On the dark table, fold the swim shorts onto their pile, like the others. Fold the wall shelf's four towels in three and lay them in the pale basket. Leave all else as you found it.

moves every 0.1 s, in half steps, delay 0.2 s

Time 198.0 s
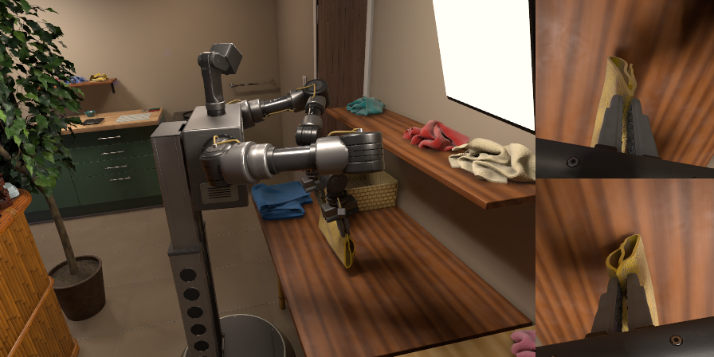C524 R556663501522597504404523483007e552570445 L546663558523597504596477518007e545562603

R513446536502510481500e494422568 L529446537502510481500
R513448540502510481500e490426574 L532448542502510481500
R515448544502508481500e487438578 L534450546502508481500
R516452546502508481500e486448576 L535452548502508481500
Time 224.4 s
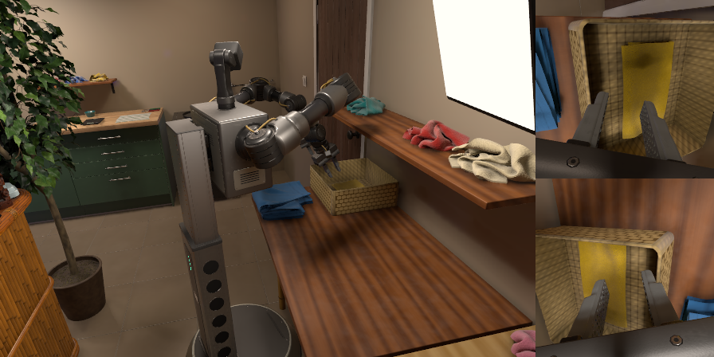C524 R566653607542590509418542460037e563553561 L556653667542590507590458491036e485570702

R472476458487470500500 L471476474512528505500
R472476458487472500500 L471476477512528505497
R471476459487472500500 L471476477513530505500
R471476459485470501500 L469476478513530505500e501466488
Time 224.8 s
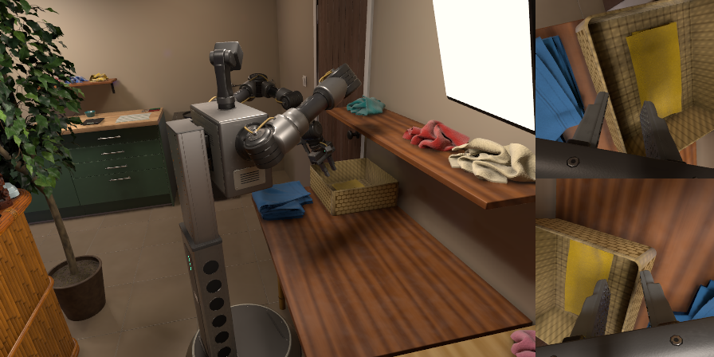C524 R560648599540591508428536441034e562546558 L550648662540592506588464469036e484565702

R473476460485470501500 L471476477512528505500
R474478461487474502500 L471478478512526505500
R483486475492484502500 L481486485507518505500
L493494495504508503500
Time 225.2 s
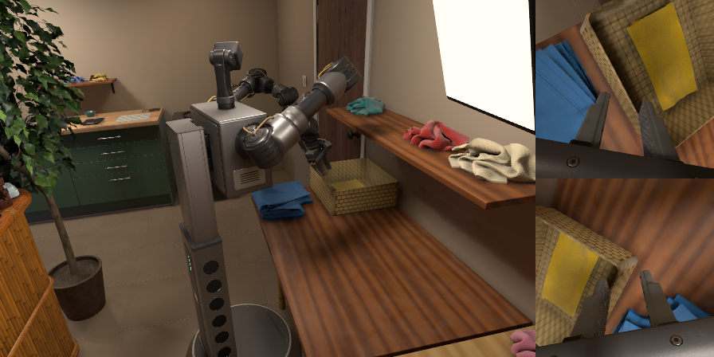C524 R554644591538592507442530424034e561540554 L544643658538592506581470449033e484559700

R500500500 L500500500
R501500502500500500500
hold
hold
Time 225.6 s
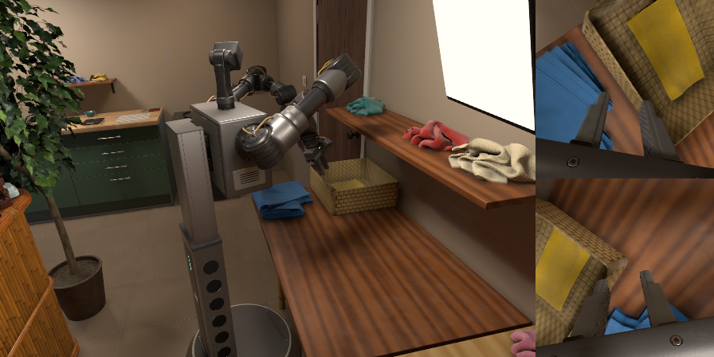C524 R552642587537593507448527419034e561538552 L541641656537593506577473442033e484556699

hold
hold
R503500501 L502502499
hold
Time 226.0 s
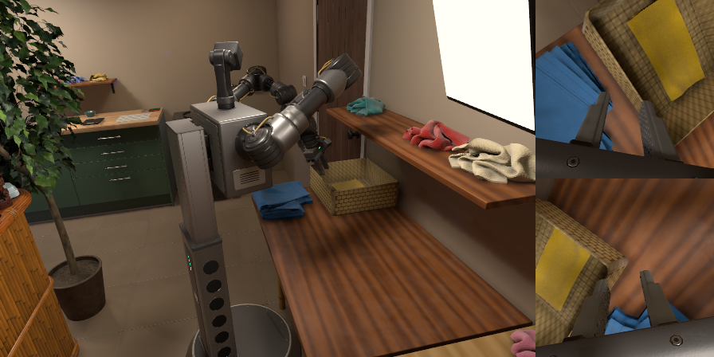C524 R552642587537593507448527419034e561538552 L541641656537593506577473442033e484556699

hold
hold
L500498500
R500494500e496490502 L500492500e498494501
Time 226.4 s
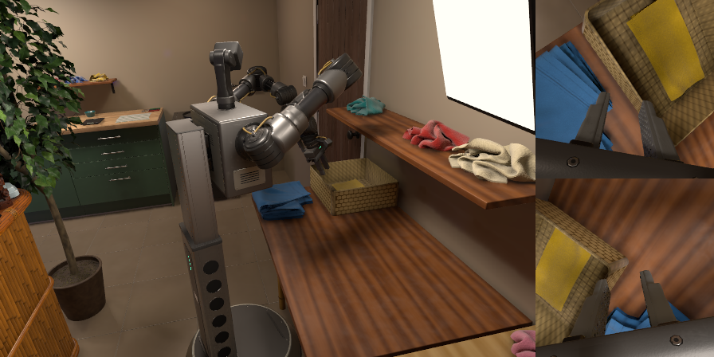C524 R553642587537593507448527419034e561538552 L541642656537593506577473442033e485557699

R500482500e496478502 L500480500e498482501
R500466500e498464501 L500466500e500466500
R499454498e499456498 L499454498e498454501
R499444498e497446495 L499444498e497448499
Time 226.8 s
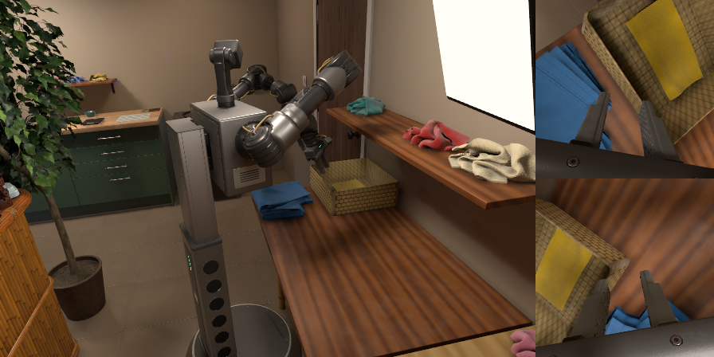C524 R553639587537593507448527419034e561536552 L542639656537593506577473442033e484555699

R499444498e497448495 L499444498e497448499
R500450500e499452498 L500450500e498452501
R500456500e501456502 L500456500e500456500
R500456500e501456502 L501456502e500456500
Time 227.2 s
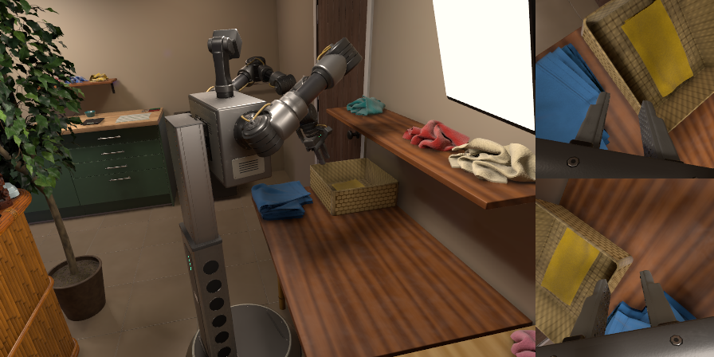C524 R552629587537593507448527419034e560526551 L541628656537593506577473442033e484545699

R500456500e501456502 L500456500e500454500
R500454500e500454500 L500454500e500454500
R500454500e500454500 L499454498e500454500
R499456498e500456500 L500456500e500456500
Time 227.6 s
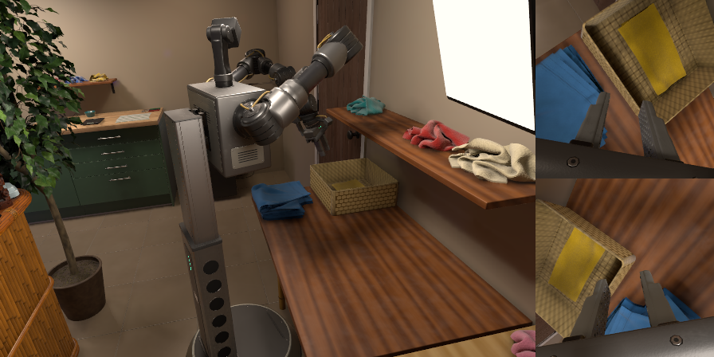C524 R553620587537593507448527419034e560517551 L541620656537593506577473442033e484536699

R499456498e500456500 L500456500e500456500
R500456500e500456500 L502456499e500456500
R500460500e501460502 L500458500e500458500
R500470500e502468508 L500468500e503466501
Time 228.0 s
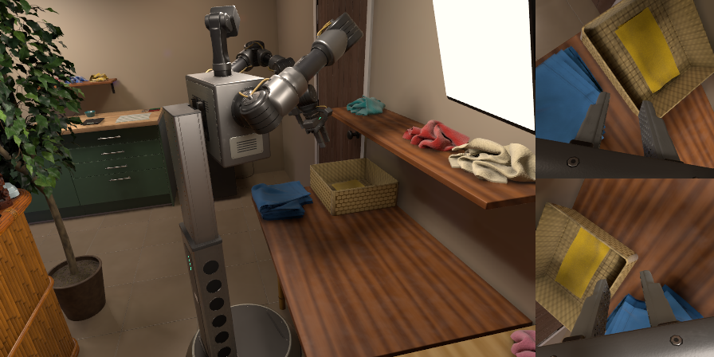C524 R552611587537593507448527419034e560508551 L541611656537593506577473442033e484527699

R500482500e502480508 L500482500e503478501
hold
hold
hold
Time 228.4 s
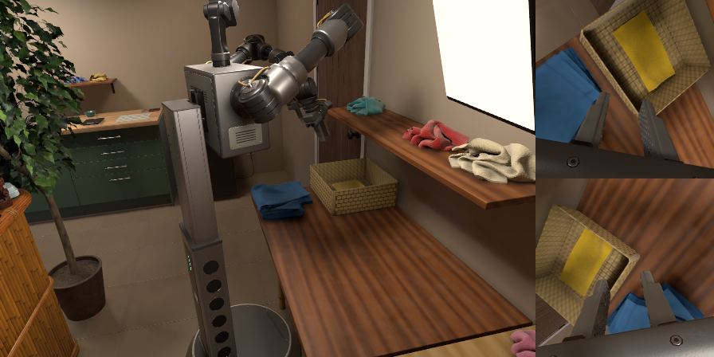C524 R552605587537593507448527419034e561501552 L542605656537593506577473442033e484520699

hold
hold
B500500499
B497500491
B491500477
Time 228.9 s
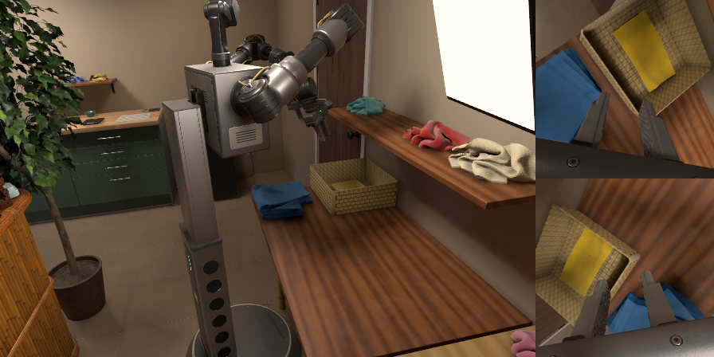C524 R553605587537593507448527419034e561501552 L542605656537593506577473442033e484520699

R500500496 L500498496 B486500462
B482501448
L497496490 B478501438
R498498492 B475502431
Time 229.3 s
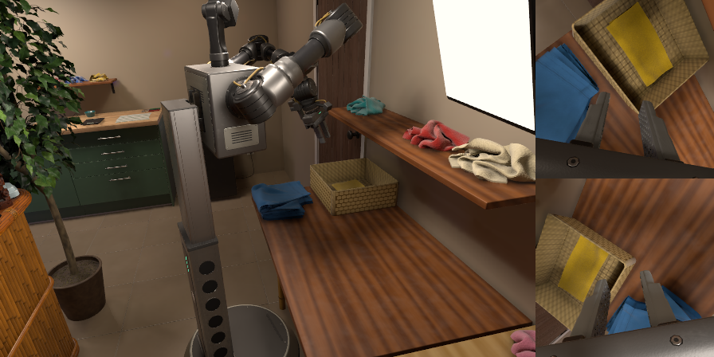C524 R552606580537593504443526422034e557501544 L545606649537593504573473437033e490520695

L498498496 B474502429
B474502430
B476501435
B478501441
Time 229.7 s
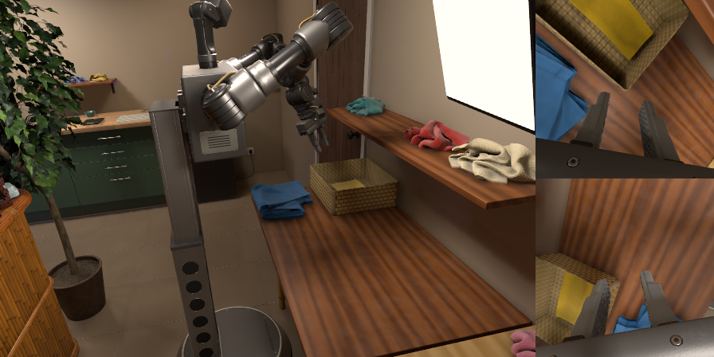C524 R544606553537593497428527436034e543501518 L552605622537593496559474424033e508520679

B482501450
B487501462
R504500503 L502502504 B492500478
hold
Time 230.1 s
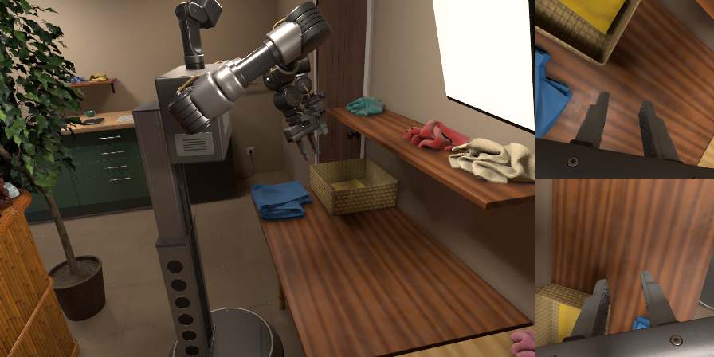C524 R532605533536593490418527450034e525501498 L552605599536593490544474414033e520520663

R504500507 L502502508
hold
L501500502
hold
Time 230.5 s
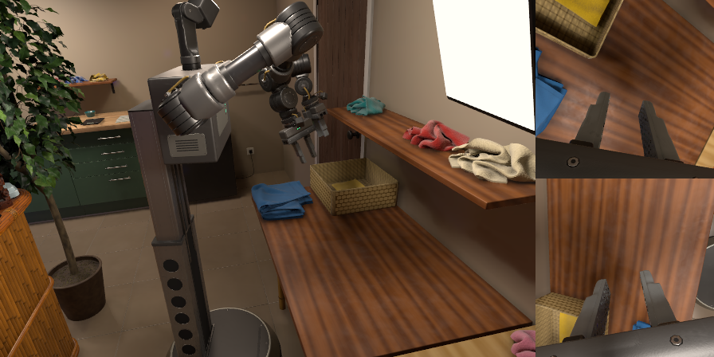C524 R530605529536593489416527453034e521501494 L552605595535593488541474413033e522520660

hold
hold
hold
hold
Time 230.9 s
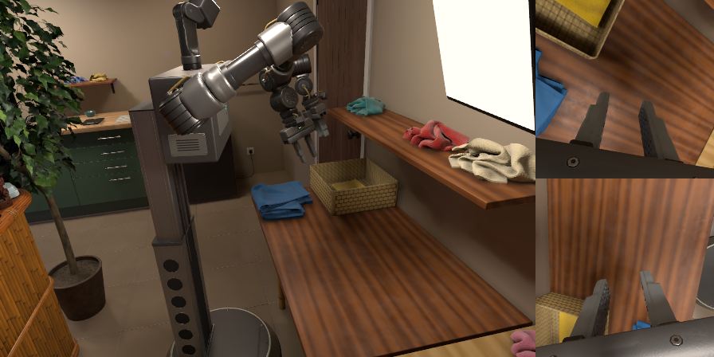C524 R530605529536593489416527453034e521501495 L552605595535593488541473413033e522520660

R521498494498488492500 L504490513503500496500
R540496487498474483500 L507478523506502490500
R550494480497468477500 L509472527507502488500
R547492479497468477500 L509472527510502488500
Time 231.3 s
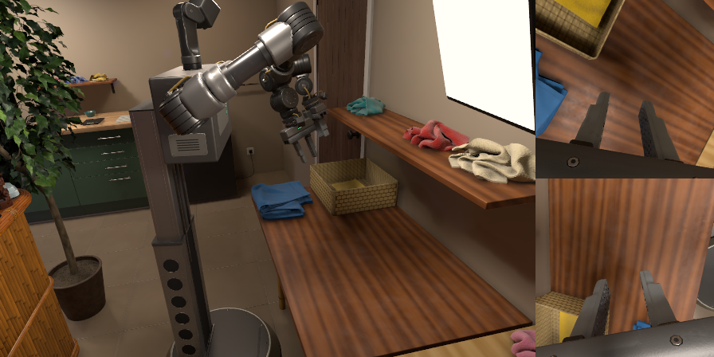C524 R532605529538592489418528451034e521501494 L553605596536593489541474412033e522520660

R545492478497468477500 L510474529510502488500
R544494480498466479500 L511474530508502489500e481470507
R541494480497466477500 L511474530507502488500e478460504
R539492479499466476500 L510472529509502487500
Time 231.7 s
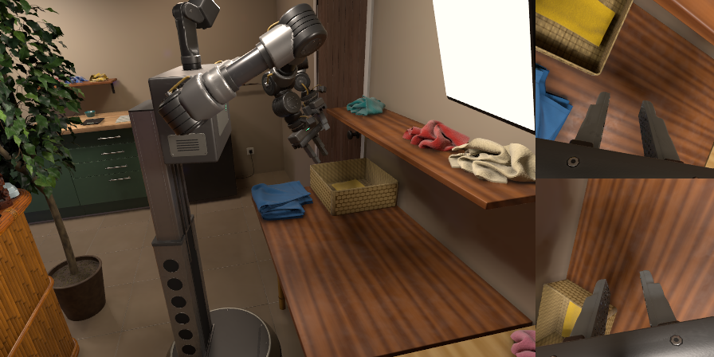C524 R541604525553585498436538434034e523503487 L555599602543590494537476410033e519516662

R533490477499468476500 L509470527510504488500
R530490476500468478500 L510470529508502489500
R529490477498466479500 L510472529508502489500
R527490478498466479503 L510474529508502489500
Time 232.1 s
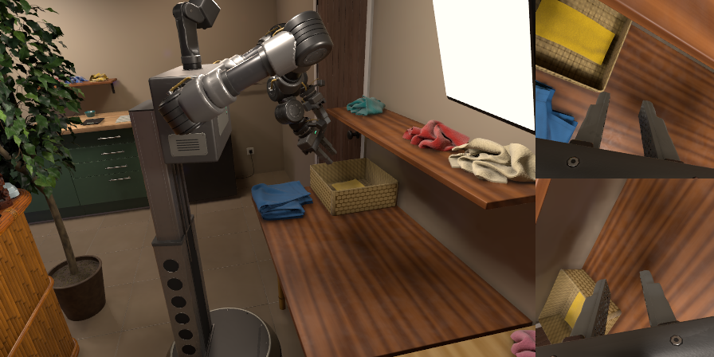C524 R549603521565576511459546421034e524508473 L557594608551586498533478408033e515510664

R523492475497468477500 L511474526510502488500e482476509
R518490473499468476500 L510472529509502487500e476466505
R515490472499466476500 L510472529509502487500e475470508
R512488470499466476500 L507472528508502489500
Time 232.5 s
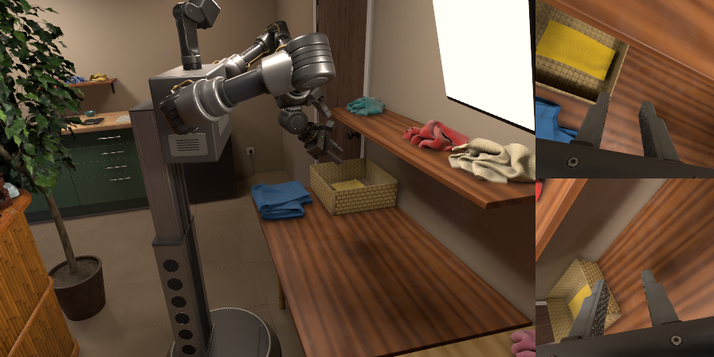C524 R555601517571566525485549414037e522521449 L559589614557582501530481407033e512507667

R509488469499466476500 L507472528508502489500
R507484470499466476500 L509472531508502489500
R505484473499466476500e402570415 L512472532509502487500
R502484472499464476500 L510472533507502488500
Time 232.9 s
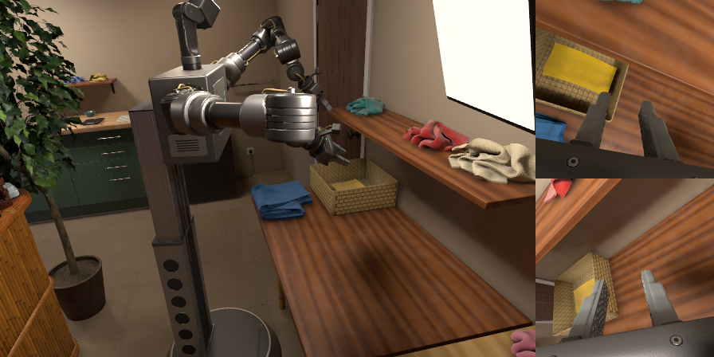C524 R557599511573555540512547413037e507544419 L561583619564577505527484405033e507503669

R499484471499464476500 L509472531507502488500
R496484469501466475500 L508472530508502489500
R492484466501466475500 L509472527510502488500
R491486464500466478500 L509474527510502488500e480486510
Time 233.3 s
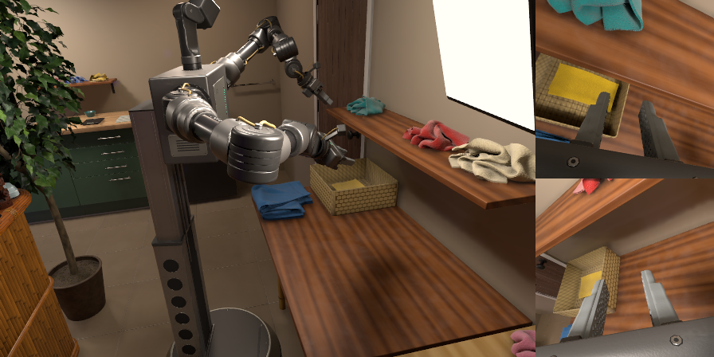C524 R558596504570545556539542418037e489555405 L563577625570571508524486404033e503503673

R489484463498466479500 L510472529509502487500e478488513
R484486463497466477500 L511472530507502488500e476496519
R481486462499466476500 L511472530507502488500e478504522
R479486461498466479503 L508472530508502489500e479506521
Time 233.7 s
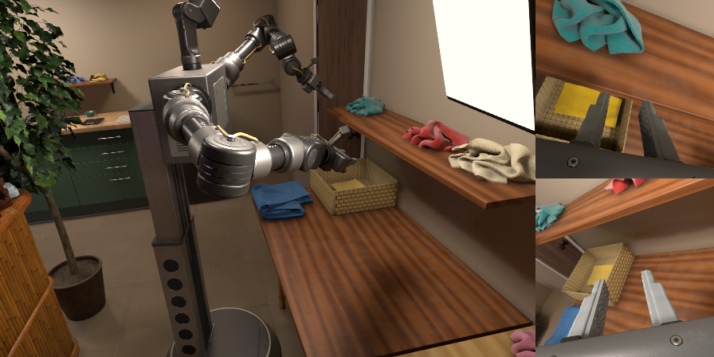C524 R556593497562535571562533429037e476556399 L564572631576564511522491403033e499501676

R478484460498468479500 L508472530508502489500
R474484457498468479500 L510470529508502489500
R472486456497466477500 L510470529509502487500
R469486455497466477500 L510472529509502487500
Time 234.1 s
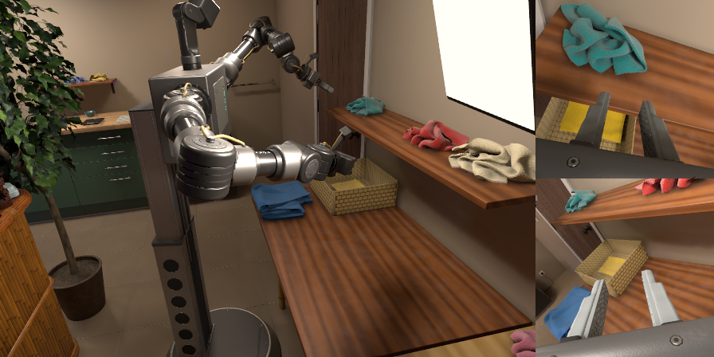C524 R552590489549527583581520446040e468555395 L566566637581558513520494402033e494503681

R466486454498466479500 L509472527507502488500
R465486457499468480500 L509474527508502489500
R477490471500480487500 L504482518
L502492508503500496500
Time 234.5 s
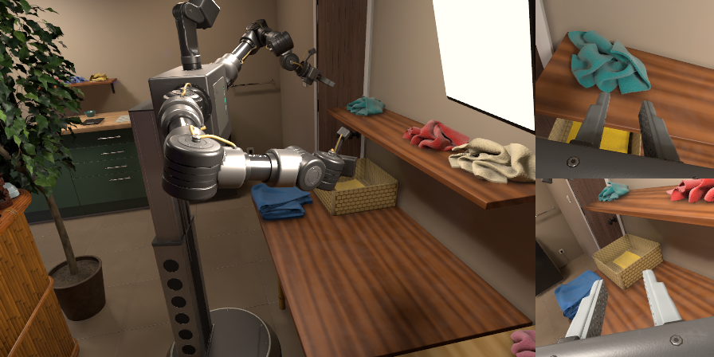C524 R546588480532522592594506466040e463554394 L568561642585550515518498402033e490505686

hold
hold
hold
hold
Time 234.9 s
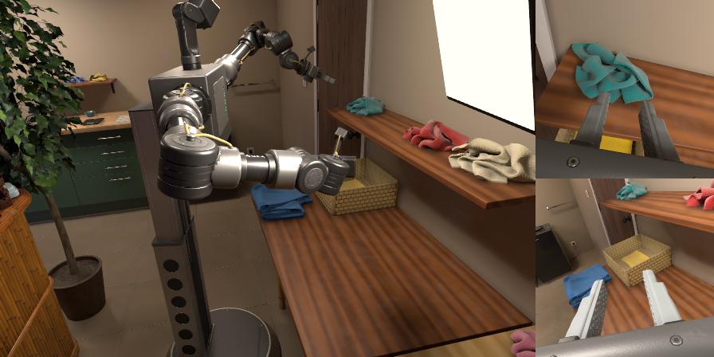C524 R543586476526520595597500474040e461554394 L569558645587547515518500402033e488507688

hold
L499500503
hold
hold
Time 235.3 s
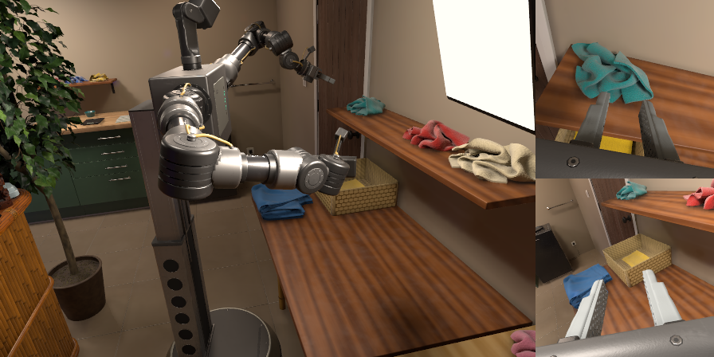C524 R543586476526520595597500474040e461554394 L569558645587547516518500402033e489507688

hold
L504502507512508496500
L509504513521518494500
L512506519528522493500
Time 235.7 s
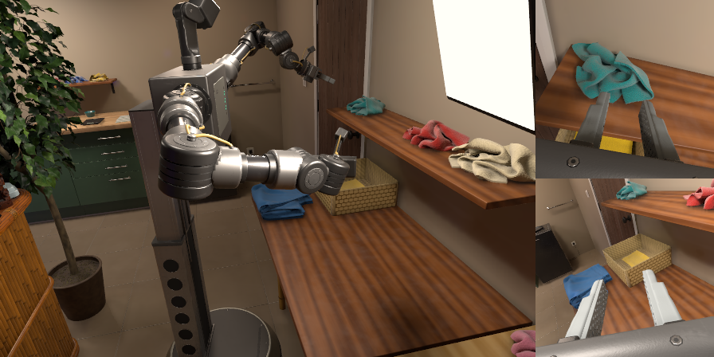C524 R543586476526520595597500474040e461554394 L569558645587547515517501401033e488507688

L511506522530522492500
L512506519530522492500
L511506517530524492500
L510504515530524492500
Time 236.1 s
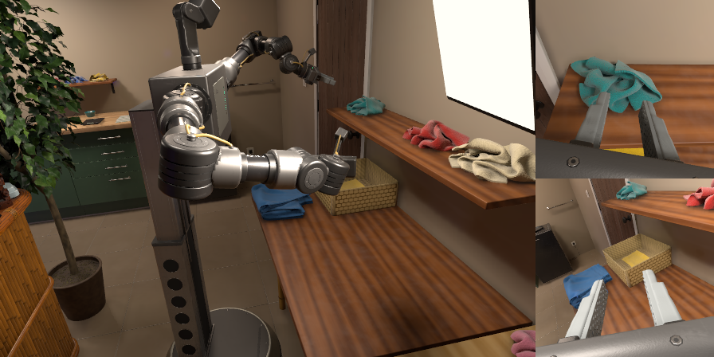C524 R543586477526520595597500474040e461554394 L571560648591540511503519402033e484516695

L511504517530522492500
L511504517529522490500
L511506517529524490500
L509506518530524492500
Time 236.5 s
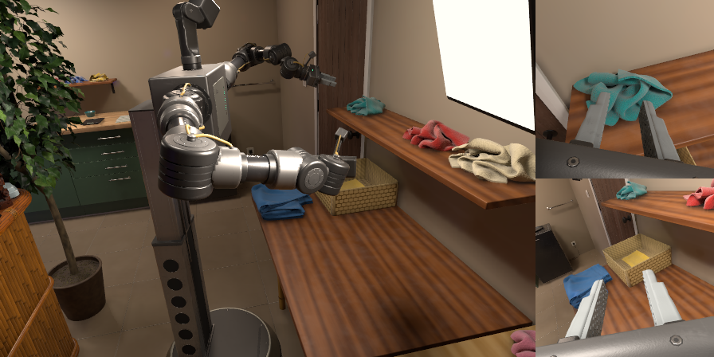C524 R543586476526520595597500474040e461554394 L574561652594534504490539408033e476529703

L509504518531524491500
L510504515530524492500
L510506515530522492500
R500500500 L510506515529522490500
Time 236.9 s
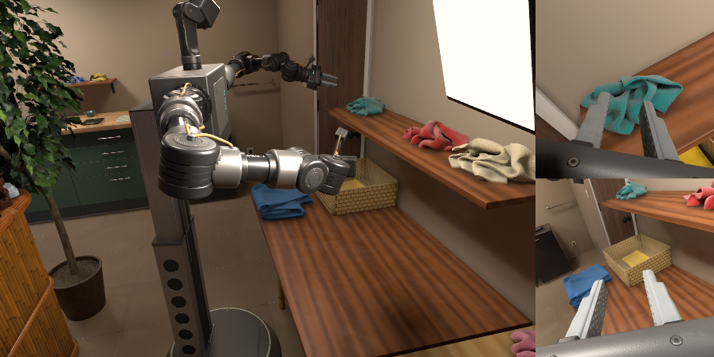C524 R543586477526520595597500474040e461554394 L576562655596528496479558421033e467539707

L510506515530522489500
L510506515531524491500
L508506516530524492500
L508508516530522492500
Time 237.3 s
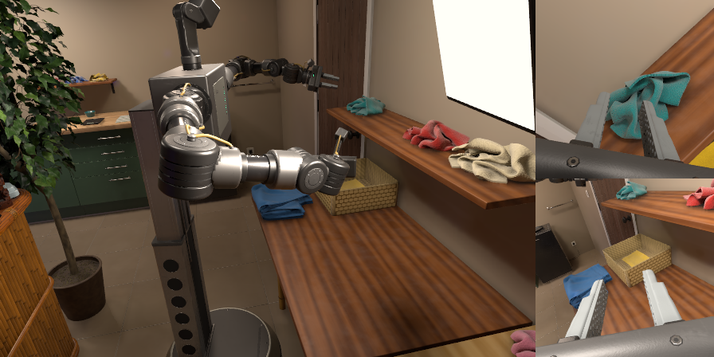C524 R543586476526520595597500474040e461554394 L578563658596524487473574438033e462544709

L508508516530522492500
L510508515530522492500
L510508515530522492500
L508510516530522492500
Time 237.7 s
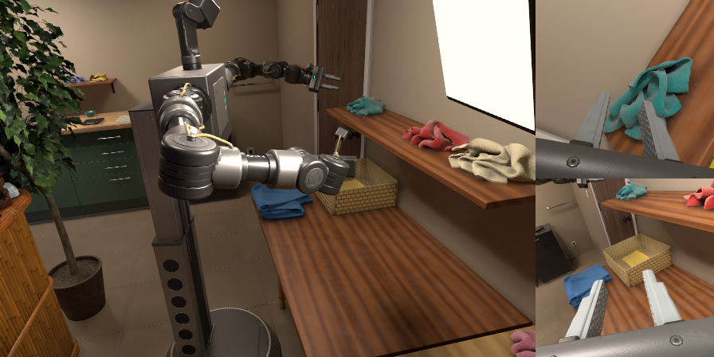C524 R543586477526520595597500474040e461554394 L580565662594523476469586460033e459546709

L508508516528522493500
L505504511518514496500
hold
hold
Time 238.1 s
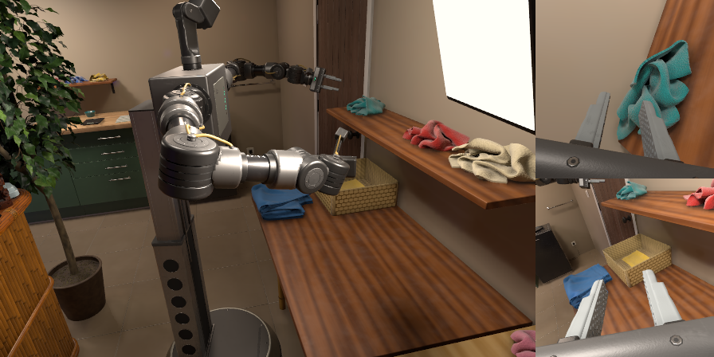C524 R543586477526520595597500474040e461554394 L582566665591524467469593482033e459547709

hold
hold
L523512497500508504500
L549526496502514508497e556472486
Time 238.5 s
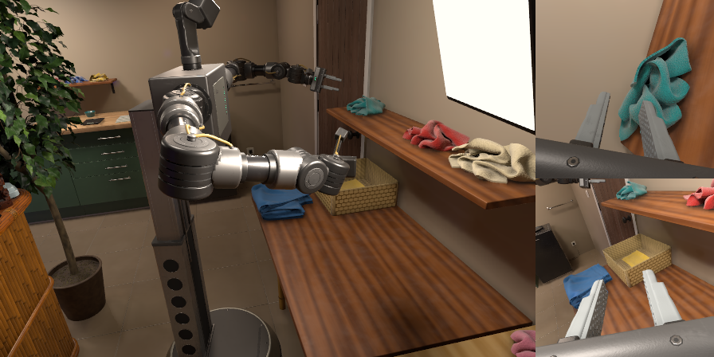C524 R543586476526520595597500474040e461554394 L582566665591524467469594484033e459547709

L562534494504518512500
L562530494504518512500
L554528491502518513500
L547526488501518511500
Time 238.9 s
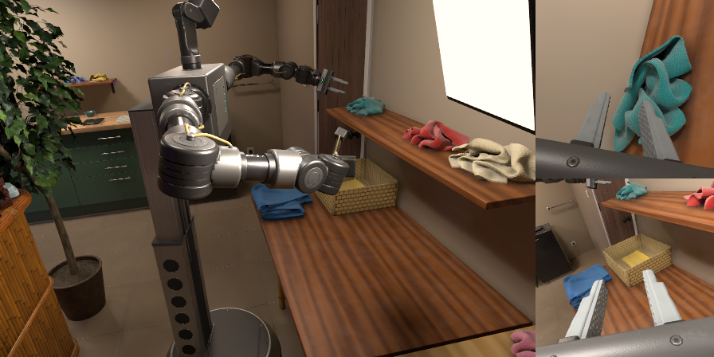C524 R543586477526520594597500474040e461553394 L591571664586530459463592488030e468542707

L542522486502514508500
L539522485503510505500
L539520483
L539518483
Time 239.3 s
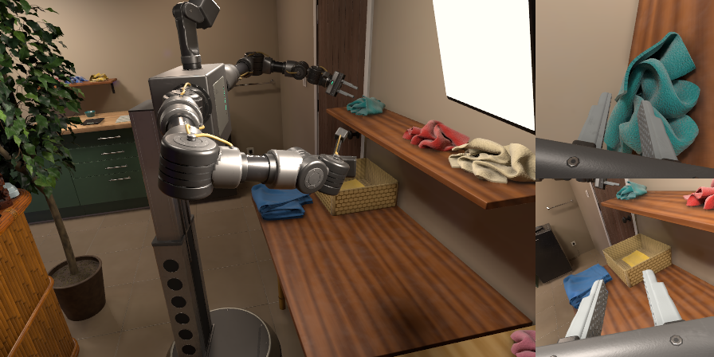C524 R543586477526520595597500474040e461553394 L600576661579536449455589494030e481539702

L537516480
L533516477
L530512474
L525512474
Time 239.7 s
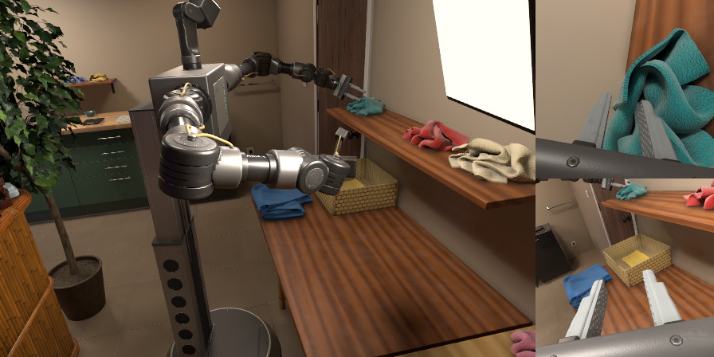C524 R543586477526520594597500474040e461553394 L608580658578537449455589495030e490539698

L514508484
hold
hold
L498498501
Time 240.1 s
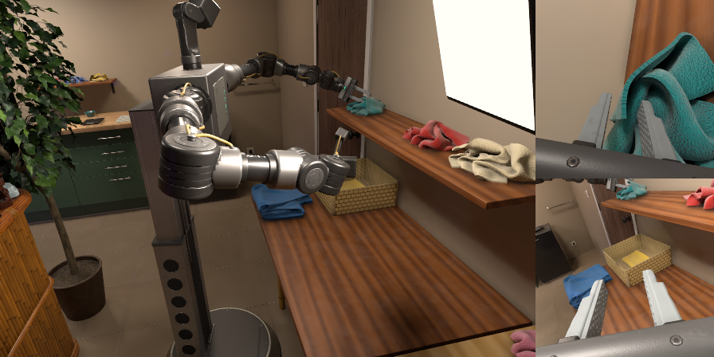C524 R543587476526520595597500474040e461553394 L612582654578537449455589495030e496540694

hold
hold
hold
L502500499
hold
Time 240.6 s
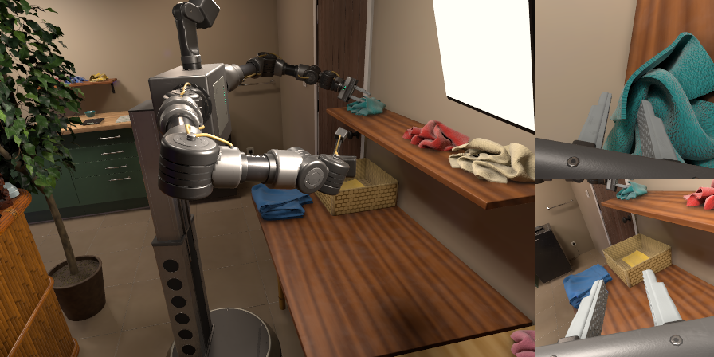C524 R543586477526520595597500474040e461553394 L612582654578537449455589495030e496540694

L500498500
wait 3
L500500500498500501492
hold
L500500500500500500500
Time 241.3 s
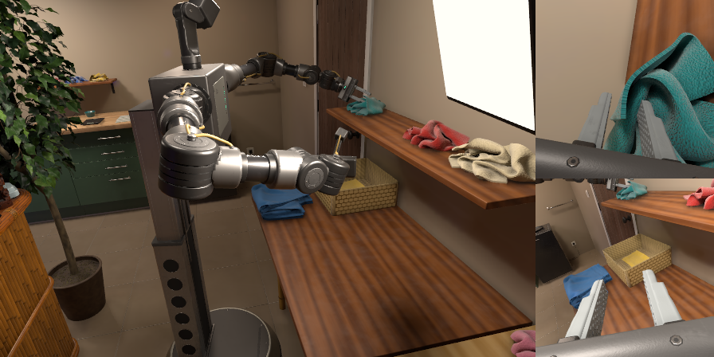C524 R543586477526520595597500474040e461553394 L612582654578537449455589495030e496540694

hold
hold
hold
L500500500500500500493
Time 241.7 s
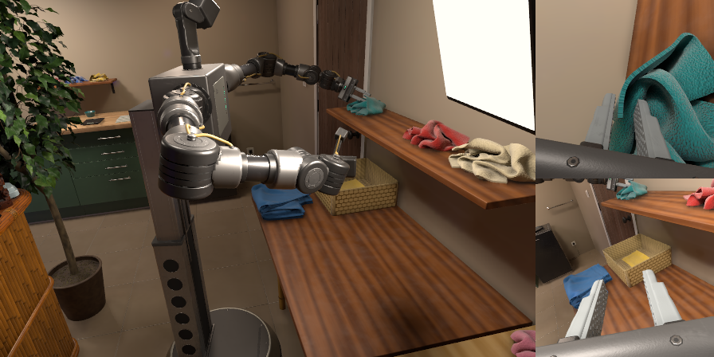C524 R543586477526520595597500474040e461553394 L612582654578536449455589495022e496540694

hold
hold
hold
L500500500500500500493
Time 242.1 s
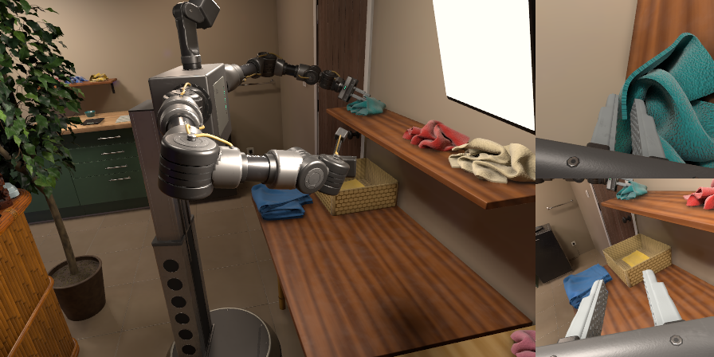C524 R543586477526520595597500474040e461553394 L613582654578537449455589495015e496540694

hold
hold
hold
L497500499500500500495
hold
